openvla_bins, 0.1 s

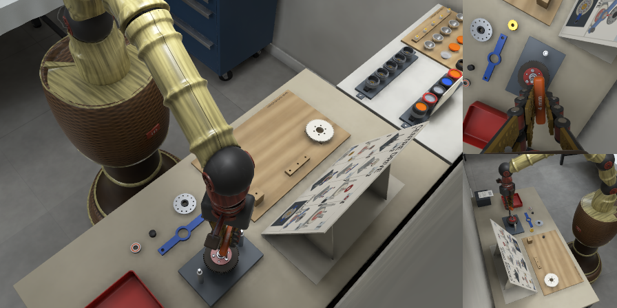R -9 185 885, -2 57 82, 96 24 -15, 14. Base. Camera 1039, 1 -56 -83

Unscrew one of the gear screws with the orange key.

128 128 128 128 152 164 0 128 128 128
